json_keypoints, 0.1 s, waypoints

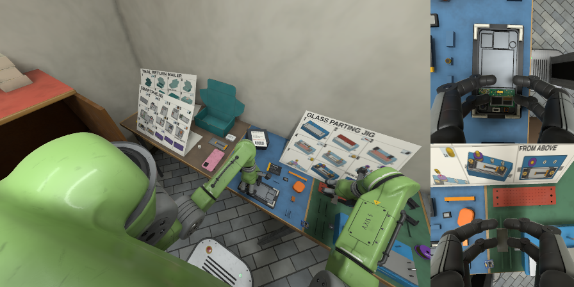R 553 -254 110, 34 -3 -94, -1 -100 3, 8, tips 18 -14 129, 18 10 128, -18 15 131, -18 -15 131. L 443 43 21, 0 -34 -94, -100 -1 0, 24, tips 18 23 130, 18 -17 129, -18 -28 131, -18 28 131. Base. Camera 98 42 696, 54 35 -76, 54 -84 0
{"right": {"points": [512.1, -249.8, 222.7, 552.8, -239.9, 109.5, 552.5, -267.4, 110.3], "thumb": [18.4, -13.7, 128.7], "index": [18.4, 9.9, 128.0], "middle": [-18.4, 14.9, 130.8], "ring": [-18.4, -15.1, 130.7]}, "left": {"points": [442.4, 84.0, 134.3, 420.9, 43.1, 21.4, 464.4, 43.4, 21.4], "thumb": [18.4, 22.7, 129.6], "index": [18.4, -16.8, 128.7], "middle": [-18.4, -27.6, 130.8], "ring": [-18.4, 27.7, 130.7]}, "base": [0.0, 0.0, 0.000]}

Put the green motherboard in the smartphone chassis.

{"right": {"points": [511.8, -248.9, 222.7, 553.0, -239.4, 109.6, 552.4, -266.7, 110.4], "thumb": [18.4, -12.9, 130.3], "index": [18.4, 10.2, 128.6], "middle": [-18.4, 9.9, 128.2], "ring": [-18.4, -10.1, 128.0]}, "left": {"points": [443.2, 83.9, 132.9, 421.4, 42.2, 20.3, 464.9, 42.6, 20.2], "thumb": [18.4, 22.8, 130.6], "index": [18.4, -17.2, 129.0], "middle": [-18.4, -22.3, 129.0], "ring": [-18.4, 22.4, 128.9]}, "base": [-0.1, 0.4, 0.000]}
